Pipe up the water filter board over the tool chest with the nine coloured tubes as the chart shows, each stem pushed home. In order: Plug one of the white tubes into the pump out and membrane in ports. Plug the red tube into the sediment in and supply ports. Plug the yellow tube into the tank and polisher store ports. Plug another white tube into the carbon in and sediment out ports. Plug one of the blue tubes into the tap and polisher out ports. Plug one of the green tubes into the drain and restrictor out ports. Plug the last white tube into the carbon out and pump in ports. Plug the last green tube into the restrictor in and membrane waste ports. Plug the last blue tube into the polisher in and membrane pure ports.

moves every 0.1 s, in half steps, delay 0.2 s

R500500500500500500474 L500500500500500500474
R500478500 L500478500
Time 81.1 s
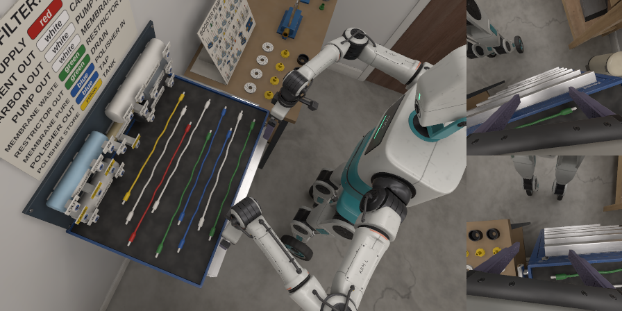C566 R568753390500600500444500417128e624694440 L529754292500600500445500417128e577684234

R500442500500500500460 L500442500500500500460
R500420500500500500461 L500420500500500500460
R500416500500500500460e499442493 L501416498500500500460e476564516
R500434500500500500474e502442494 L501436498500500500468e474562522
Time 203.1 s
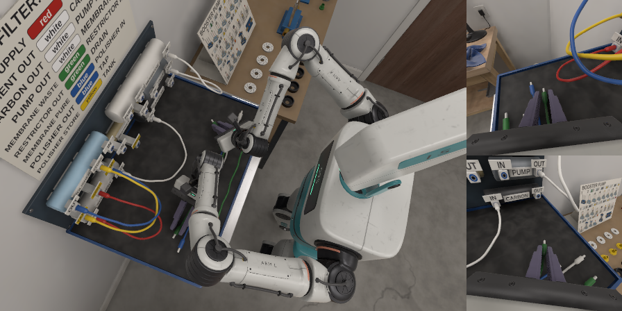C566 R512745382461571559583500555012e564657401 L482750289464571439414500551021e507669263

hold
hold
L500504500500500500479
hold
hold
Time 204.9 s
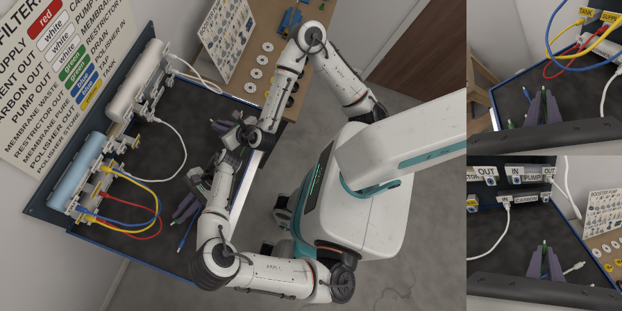C566 R511741381453571552574500567012e568654404 L482741298445571456437500578011e509662260

R480474511500486500500 L484490550500538500500
R477472514500486500500 L484490550502538501500
R474470515500486500500 L483490547502538501500
R474472515500486500500 L483490547500538500500
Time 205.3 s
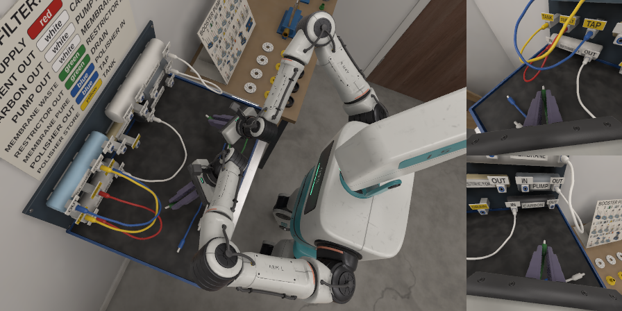C566 R507736383447571547566500575012e574652409 L478739309435571473463501593011e510660260

R476470516499486502500 L484490550500538500500
R476470516499486502500 L484490550502538501500
R476472516500486500500 L484490548502538501500
R475472513500486500500 L484490548500538500500e502496479
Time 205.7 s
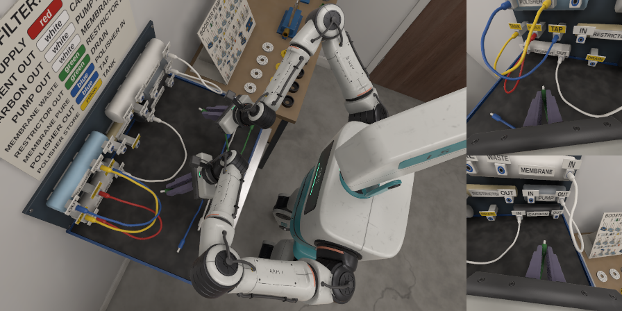C566 R502729387442571540557500582012e580650415 L474737320430571494491500600011e510659257

R475470513500486500500e527494513 L484492550500538500500e502496479
R476470516500486500500 L485492552500538500500
R476470516500486500500 L479500567500532500500
R474472515500486500500 L471512581501526498500
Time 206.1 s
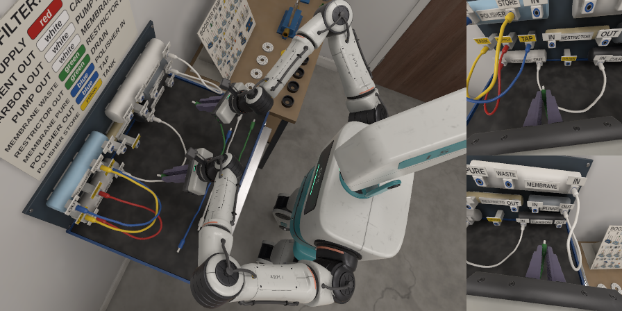C566 R496722390438571534548500588012e586650418 L471735331431571514520500598011e510658253

R473472517500486500500 L467522584502516501500
R478474517499486502500 L462526575502506501500
R488484508 L460524555
R497494503 L459518535
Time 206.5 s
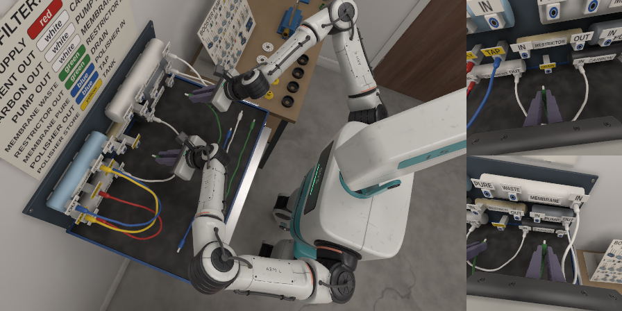C566 R490716394435571527538500592012e590650422 L464738348434571525536500593011e509662259

L474510515
L492504503
hold
hold
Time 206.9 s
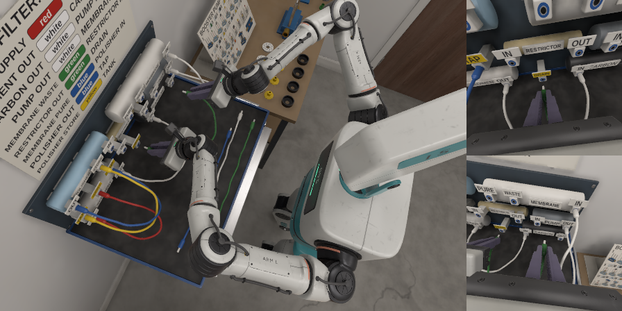C566 R489715395434570525536500593012e592651423 L457741355434571526536500593011e508668267

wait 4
L501500498
hold
hold
hold
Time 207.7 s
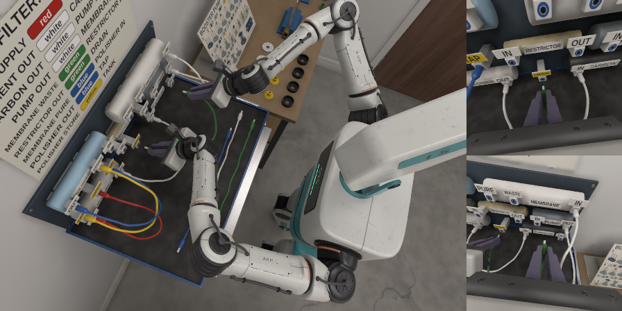C566 R489715395434570525536500593012e592651423 L457741355434571526536500593011e508668267

L484500506
L471500512
L475500513e503502514
L484500508
L488498504
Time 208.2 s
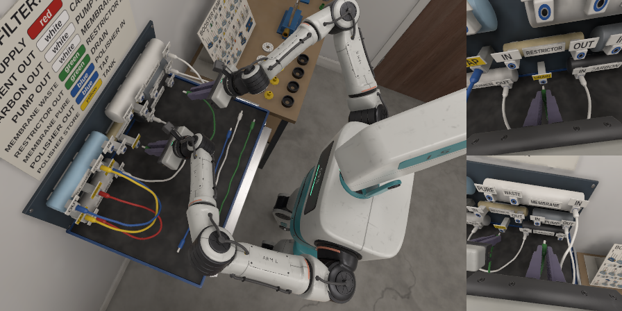C566 R489715395434570525536500593012e592651423 L454741356434571525536500593011e508669268

L490500502
L494500504
hold
L497500501
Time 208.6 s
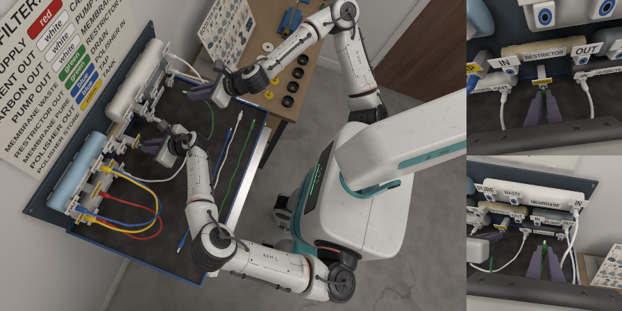C566 R490715395434570525536500593012e592651423 L451741357434571526536500593011e508669270

hold
L495500502
L483498504501500503500
L468494504501500507500
L454492507502500510500
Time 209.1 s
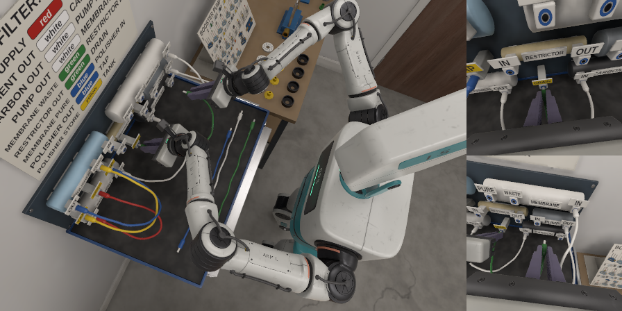C566 R490715395434570525536500593012e592651423 L451741357434571525536500593011e508669270

L443490507504500510500
L441488506
R493506501 L448488504
L466492503502498510500
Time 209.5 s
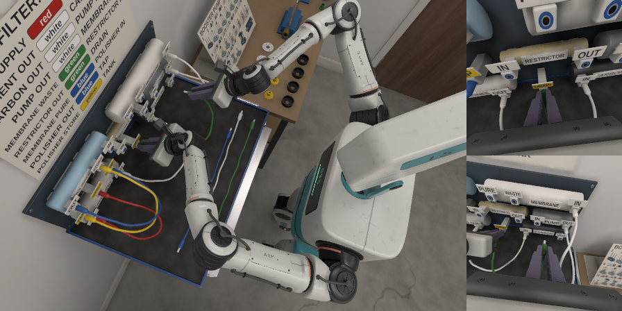C566 R490714394433570526536500593012e592651423 L449741358434571526537500593011e508671271

L487496501502498505500
L496498500501498503500
L500500500
hold
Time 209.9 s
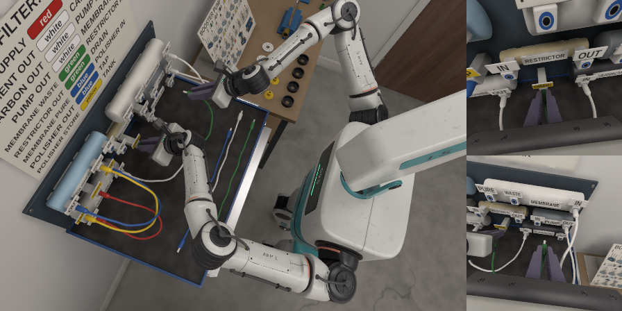C566 R490715395434570525536500593012e592651423 L449741358435571526537500593011e508671271

L500500500500500500500
hold
hold
L500500500500500500513
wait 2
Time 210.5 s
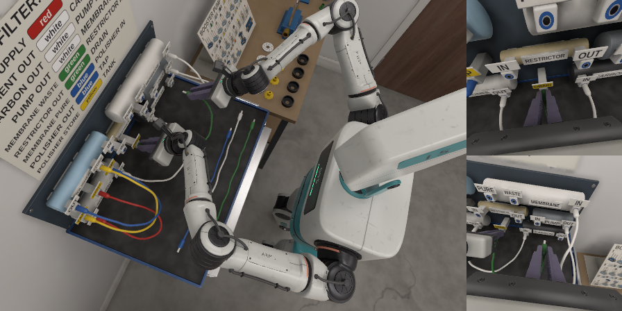C566 R489715395434570525536500593012e592651423 L449741358434571525536500593011e508671271

hold
L504496500
L526476489
L552454480e509454473
